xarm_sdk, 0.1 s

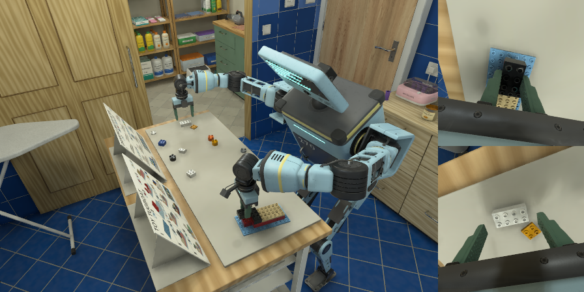R 394 -721 910, 0 1 -100, -98 19 0, 82. L 548 78 929, 1 0 -100, -26 -97 0, 30. Base. Camera 1001 691 1764, -41 -70 -58, -84 53 -5
right.set_servo_cartesian([394.4, -720.8, 909.6, -180.0, 0.5, -101.1])
right.set_gripper_position(636)
left.set_servo_cartesian([547.7, 77.8, 928.7, 179.9, -0.5, -15.0])
left.set_gripper_position(235)
base.move(0.0, 0.0, 0.0)

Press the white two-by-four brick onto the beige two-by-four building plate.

right.set_servo_cartesian([394.3, -720.9, 909.6, -180.0, 0.5, -101.1])
left.set_servo_cartesian([548.6, 78.1, 926.6, 179.9, -0.5, -14.5])
left.set_gripper_position(1)
base.move(0.0, 0.1, 0.0)
